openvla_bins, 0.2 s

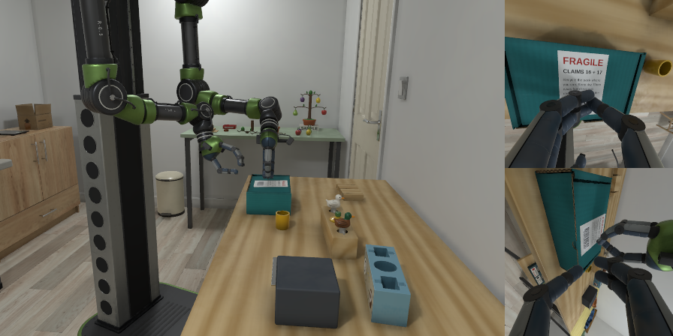R -53 -5 1228, 77 57 -28, 56 -82 -12, 15, tips 0 -17 146, 12 16 147, -12 15 147. L 53 20 1216, -2 100 4, -8 4 -100, 0, tips 0 6 144, 12 -1 145, -12 -1 146. Base. Camera 423, 1 -97 -24

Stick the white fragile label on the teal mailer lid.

128 128 128 128 128 128 32 128 128 128 128 128 128 128 128 128 124 135 130 128 128 128 0 128 130 129 128 126 129 128 126 128 128 128 128
